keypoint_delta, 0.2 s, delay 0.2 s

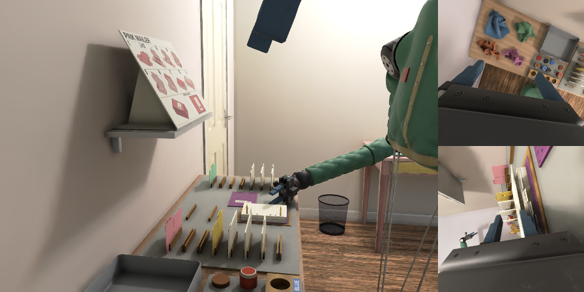R 210 503 1356, -71 16 -68, 4 98 18, 38. L 38 -31 286, -36 93 1, 5 0 100, 110. Base. Camera 573, 0 21 98, 100 1 0

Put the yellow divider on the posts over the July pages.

R513494533500500500500500500 L500500500 B500500500
